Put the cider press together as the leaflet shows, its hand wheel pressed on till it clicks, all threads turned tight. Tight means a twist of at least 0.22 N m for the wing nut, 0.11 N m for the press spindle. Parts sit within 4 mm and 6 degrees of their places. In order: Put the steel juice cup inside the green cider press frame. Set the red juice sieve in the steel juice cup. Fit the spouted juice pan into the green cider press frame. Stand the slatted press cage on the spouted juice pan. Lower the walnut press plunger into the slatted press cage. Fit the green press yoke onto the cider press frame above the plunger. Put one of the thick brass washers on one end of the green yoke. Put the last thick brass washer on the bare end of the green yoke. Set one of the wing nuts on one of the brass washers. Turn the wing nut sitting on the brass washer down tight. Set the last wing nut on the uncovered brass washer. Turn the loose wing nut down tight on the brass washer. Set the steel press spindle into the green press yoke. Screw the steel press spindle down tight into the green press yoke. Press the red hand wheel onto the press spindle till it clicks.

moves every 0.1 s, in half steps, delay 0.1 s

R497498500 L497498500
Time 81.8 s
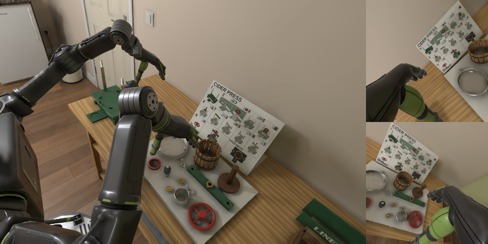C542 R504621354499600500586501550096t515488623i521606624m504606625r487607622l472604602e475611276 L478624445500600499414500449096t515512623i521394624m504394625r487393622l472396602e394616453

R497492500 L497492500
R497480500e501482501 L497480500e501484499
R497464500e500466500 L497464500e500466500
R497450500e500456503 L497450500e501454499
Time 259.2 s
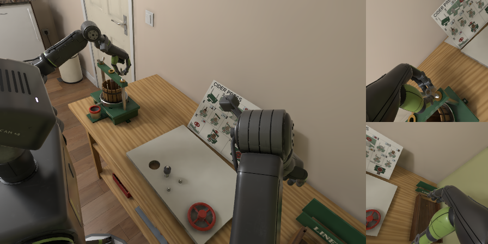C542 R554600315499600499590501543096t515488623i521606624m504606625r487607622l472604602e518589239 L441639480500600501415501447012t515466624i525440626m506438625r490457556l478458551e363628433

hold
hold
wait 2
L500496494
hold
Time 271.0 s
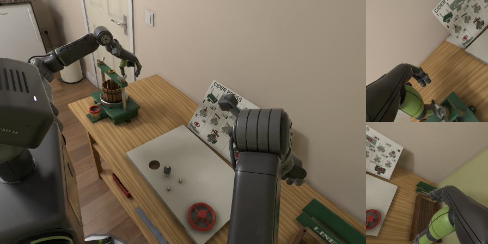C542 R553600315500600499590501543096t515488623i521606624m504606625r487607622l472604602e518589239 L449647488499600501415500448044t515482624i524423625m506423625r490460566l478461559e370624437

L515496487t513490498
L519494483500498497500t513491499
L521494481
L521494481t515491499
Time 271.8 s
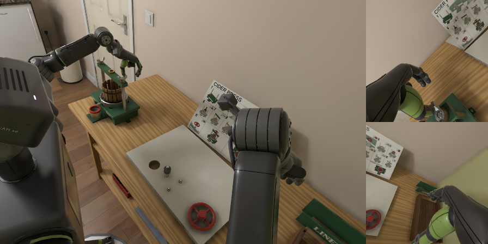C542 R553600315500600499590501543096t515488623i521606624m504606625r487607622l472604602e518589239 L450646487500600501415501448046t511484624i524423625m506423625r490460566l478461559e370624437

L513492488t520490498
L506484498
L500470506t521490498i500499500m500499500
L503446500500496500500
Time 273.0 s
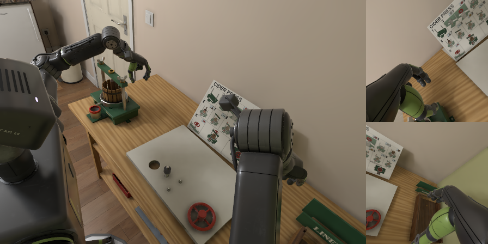C542 R554600315499600499590501543096t515488623i521606624m504606625r487607622l472604602e518589239 L465637461500600501421500439047t516484624i524422625m506422625r490460566l478461559e376621439

L552552393499492499500
L552554395499494499500e547486511
L551556398500494500500
L553556400500494500500
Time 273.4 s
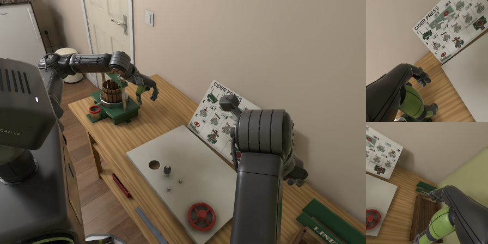C542 R554600315499600499590501543096t515488623i521606624m504606625r487607622l472604602e518589239 L477649438500600501424501435047t515484624i524422625m506422625r490460566l478461559e384620442

L553562400
L555560403499496499500
L555562403499496499500e618498500
L551566404500496500500e627504489
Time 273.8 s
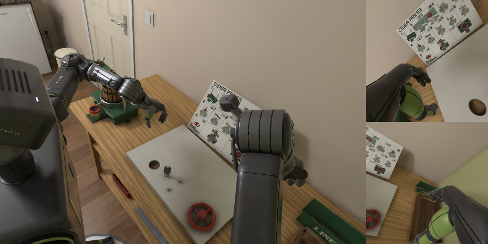C542 R554600315499600499590501543096t515488623i521606624m504606625r487607622l472604602e518589239 L489663417501600500426501432047t515484624i524422625m506422625r490460566l478461559e403618445

L550568405e626512479
L548570409500498500500e624526471
L542568415500498500500e611538466
L534556430499498499500e589532461
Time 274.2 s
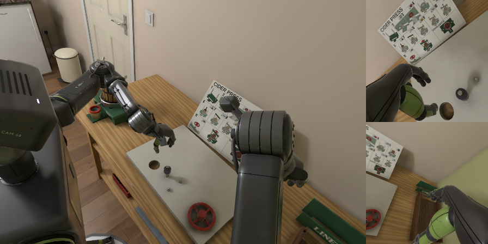C542 R554600315499600499590501543096t515488623i521606624m504606625r487607622l472604602e518589240 L498676399500600501427500431047t515484624i524422625m506422625r490460566l478461559e430621441

L520548453e558528469
L510520475
hold
hold
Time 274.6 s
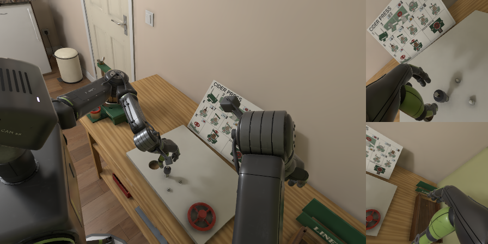C542 R554600315499600500590501543096t515488623i521606624m504606625r487607622l472604602e518589239 L504686388500600500428500431047t515484624i524422625m506422625r490460566l478461559e444626435

hold
hold
hold
L499500501
L498500504
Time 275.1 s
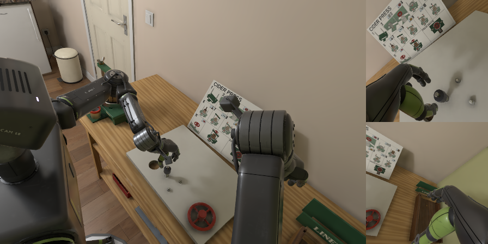C542 R554600315499600500590501543096t515488623i521606624m504606625r487607622l472604602e518589239 L504686388500600500428500431047t515484624i524422625m506422625r490460566l478461559e444626435

hold
hold
hold
L501506492
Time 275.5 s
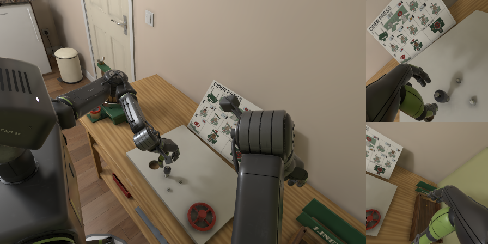C542 R554600315499600500590501543096t515488623i521606624m504606625r487607622l472604602e518589239 L504686389500600500428500431047t515484624i524422625m506422625r490460566l478461559e444626435

L502516485
L502524487
L500528494
L497530500
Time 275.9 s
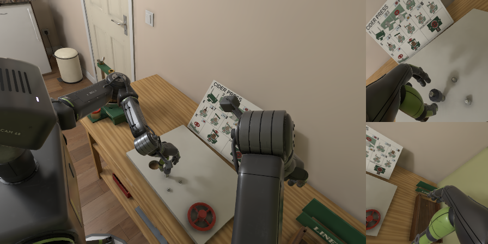C542 R554600315499600500590501543096t515488623i521606624m504606625r487607622l472604602e518589239 L505690386500600500428500431047t515484624i524422625m506422625r490460566l478461559e446629434

L497528500
L497522500
L499514501
hold
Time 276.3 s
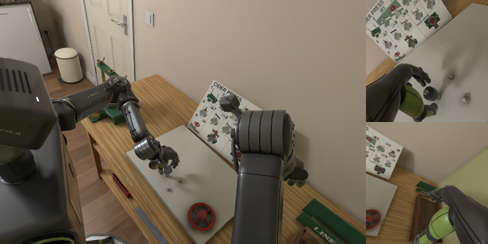C542 R554600315499600500590501543096t515488623i521606624m504606625r487607622l472604602e518589239 L505696386500600500428500431047t515484624i524422625m506422625r490460566l478461559e446632433

hold
hold
Lt500495500i500505500m500505500
hold
Lt500495500m500505500
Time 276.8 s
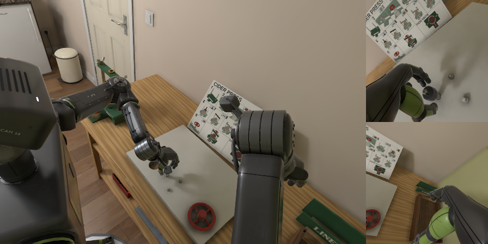C542 R554600315499600500590501543096t515488623i521606624m504606625r487607622l472604602e518589239 L505697386500600500428500431045t515483624i524423625m506423625r490460566l478461559e446633433

Lt500496500i500504500m500505500
Lt500497500i500504500m500505500
Lt500497500i500504500m500505500
Lt499496500i500504500m500505500
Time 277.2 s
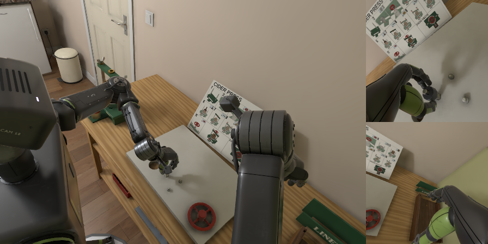C542 R554600315499600500590501543096t515488623i521606624m504606625r487607622l472604602e518589239 L505697386500600500428500431032t516477624i524430625m506431625r490460566l478461559e446633433

Li500504500m500505500
Lt500501500i500504500m500501500
Li500504500
Lt500498500i500499500m500502499
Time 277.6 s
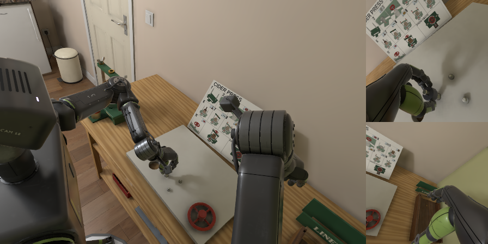C542 R554600315499600500590501543096t515488623i521606624m504606625r487607622l472604602e518589239 L505697386500600500428500431028t515477624i524434625m506434626r490460566l478461559e446633433

Lt501488498i499502499m500506498r500500499l500500499
Lt501481496i499505498m500509497r500500497l501500497
Li499507498
Li499508498m499510496r500500497l501499497
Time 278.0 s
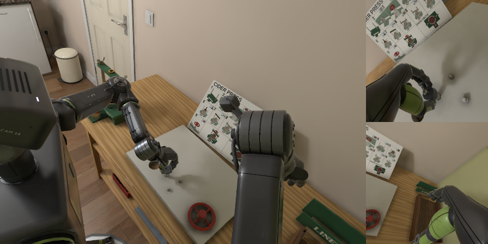C542 R554600315499600500590501543096t515488623i521606624m504606625r487607622l472604602e518589239 L505697386500600500428500431025t515474624i524434625m507434625r490460564l479461557e446633433

Lr500500497
Lt501483495l500500498
Lt501482495r500500497l500500498
Ll500500498
L497486500t501482495i499508498m500511496r500499497l500499498
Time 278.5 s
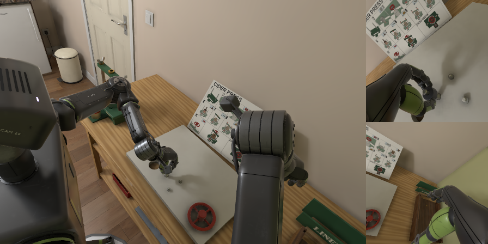C542 R554600315499600500590501543096t515488623i521606624m504606625r487607622l472604602e518589239 L505697386500600500428500431024t515474624i524435625m506435625r490460560l479460554e446633433

L497464500t501481495l500499498e501478501
L494448508t501480494i499509498e493468507
L482442524t501478493i498510497m500512495r500499499l500499499e469468519
L469436546e441462533
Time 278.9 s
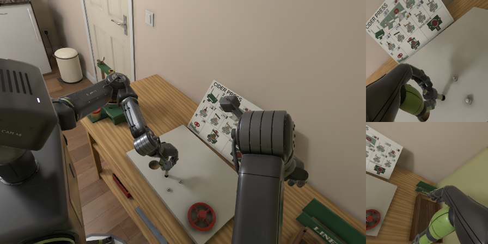C542 R554600315499600500590501543096t515488623i521606624m504606625r487607622l472604602e518589239 L504689388500600500428500431024t515474624i524435625m506435625r490459557l478459552e445629434

L458426564500502500500r499499499e414458539
L453418577r499499499e396456536
Re501500501 L448416581500502500500e385464530
L447418579e385478521
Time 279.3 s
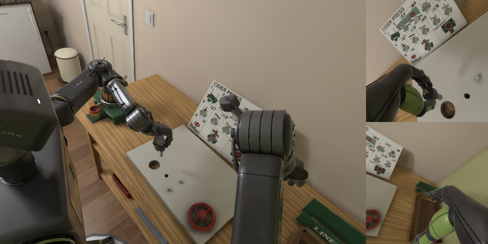C542 R554600315499600500590501543096t515488623i521606624m504606625r487607622l472604602e518589239 L495674402500600500427500431024t515474624i524435625m507435625r490458556l478458551e428620442

L450414582500502500500e389480510
L448422581e391488503
L447418579500502500500
L444420579
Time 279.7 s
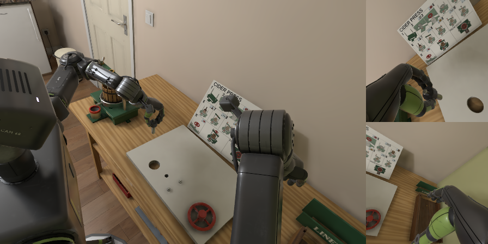C542 R554600315499600499590501543096t515488623i521606624m504606625r487607622l472604602e518589239 L486659418500600500427500432024t515474624i524435625m507435625r490458556l478458551e403616445

L443422580500502500500
L441424581
L438428581500502500500
L433432581501504501500
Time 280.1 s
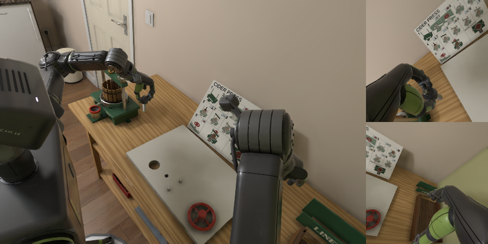C542 R554600315499600500590501543096t515488623i521606624m504606625r487607622l472604602e518589239 L472640438501600500426500433024t515474624i524435625m507435625r490458556l478458551e385618442

L427436581501504501500
L424442580500504500500
L422448580501504499500
L420456582503504500500
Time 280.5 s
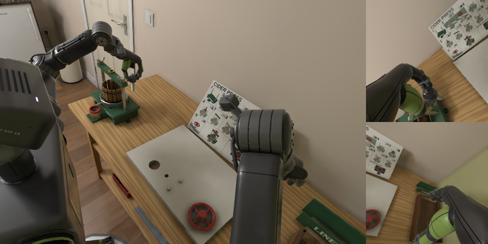C542 R554600315499600499590501543096t515488623i521606624m504606625r487607622l472604602e518589239 L457628456501600499424500435024t515474624i524435625m507435625r490458556l478458551e374621439

L420462584501504501500
L421474589500504500500
L421492589500504500500
L422510590503504500500e488512492
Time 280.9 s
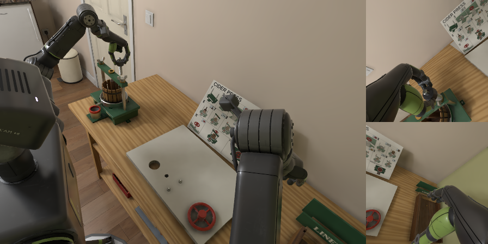C542 R554600315499600499590501543096t515488623i521606624m504606625r487607622l472604602e519589239 L439622476501600499422500438024t515474624i524435625m507435625r490458556l478458551e369623436

L424520589503502500500e489512494
L433524578e495506497
L450520561e499500499
L468516536e499502499
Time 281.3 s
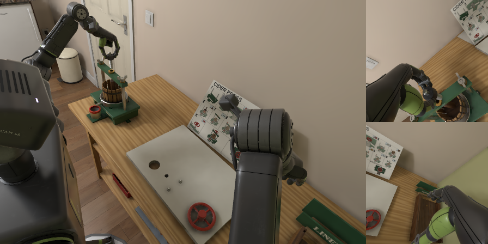C542 R554600315499600499590501543096t515488623i521606624m504606625r487607622l472604602e518589240 L426626493501600499421500439024t515474624i524435625m507435625r490458556l478458551e367625435

Re503500500 L488510513e499506499
L497506500
L502504496
L499506496
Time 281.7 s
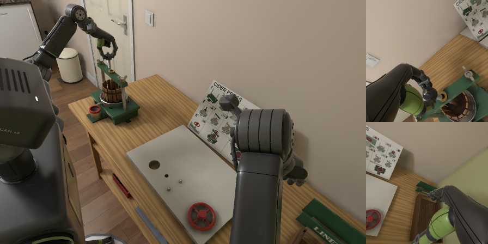C542 R554600315499600499590501543096t515488623i521606624m504606625r487607622l472604602e519589239 L421629498501600500421500439024t515474624i524435625m507435625r490458556l478458551e367625435

hold
hold
hold
hold
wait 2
